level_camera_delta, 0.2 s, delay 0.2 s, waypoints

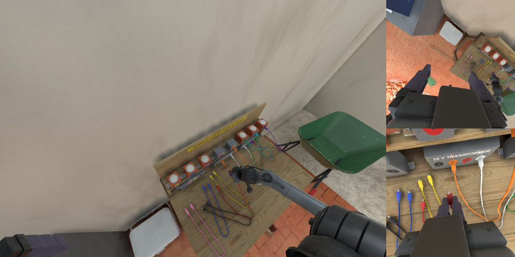R 256 846 287, -15 92 37, 83 -9 56, 12. L -265 302 -67, 0 100 1, 53 0 85, 94. Base. Camera 955, 0 79 62, 100 0 0

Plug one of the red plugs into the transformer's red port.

R519508549504501495488 L500500500499502500500 B500500500
